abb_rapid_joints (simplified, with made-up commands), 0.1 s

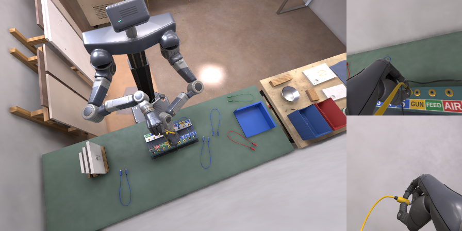R joints 23 86 -73 102 2 -69 77, 647 6 1349, 81 16 -56, 57 5 82, 2, tips 18 34 106, 18 57 108, 6 45 63, -10 43 56, -22 42 51. L joints 16 65 -84 76 25 -74 94, 639 41 995, 13 -22 -97, -90 -43 -2, 0, tips 15 -35 125, 16 -54 126, 6 -43 71, -10 -41 63, -21 -39 57. Torso joints 695. Base. Camera 829 -26 2131, -32 13 -94, 34 94 1
T_ROB_R: MoveAbsJ [23.0,86.2,-73.5,101.7,1.9,-68.8,76.6], v10, fine, tool0;
T_ROB_R: g_MoveTo 1.6;
T_ROB_R: Set_thumb [18.2,34.4,105.8];
T_ROB_R: Set_index [18.4,56.6,108.3];
T_ROB_R: Set_middle [6.3,45.5,62.6];
T_ROB_R: Set_ring [-10.1,42.7,55.6];
T_ROB_R: Set_little [-21.9,41.7,51.0];
T_ROB_L: MoveAbsJ [16.3,65.4,-83.5,76.1,25.3,-74.3,94.1], v10, fine, tool0;
T_ROB_L: g_MoveTo 0.0;
T_ROB_L: Set_thumb [14.8,-34.8,124.6];
T_ROB_L: Set_index [16.4,-53.7,126.1];
T_ROB_L: Set_middle [6.5,-43.5,71.3];
T_ROB_L: Set_ring [-9.6,-40.8,63.4];
T_ROB_L: Set_little [-21.4,-39.4,57.5];
Set_torso [694.8];
Set_base [0.0,0.0,0.0];

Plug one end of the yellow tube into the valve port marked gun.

T_ROB_R: g_MoveTo 0.0;
T_ROB_R: Set_thumb [19.4,41.4,102.8];
T_ROB_R: Set_index [19.5,49.4,104.8];
T_ROB_R: Set_middle [6.3,44.7,63.3];
T_ROB_R: Set_ring [-10.2,43.0,55.2];
T_ROB_R: Set_little [-21.5,41.7,51.0];
T_ROB_L: MoveAbsJ [14.4,64.9,-83.6,74.4,23.6,-73.6,95.4], v80, fine, tool0;
T_ROB_L: g_MoveTo 0.1;
T_ROB_L: Set_thumb [14.8,-39.2,123.7];
T_ROB_L: Set_index [16.5,-50.8,125.2];
T_ROB_L: Set_middle [6.5,-43.5,71.4];
T_ROB_L: Set_ring [-9.6,-40.9,63.5];
T_ROB_L: Set_little [-21.0,-39.0,56.9];
Set_base [0.1,0.0,0.0];
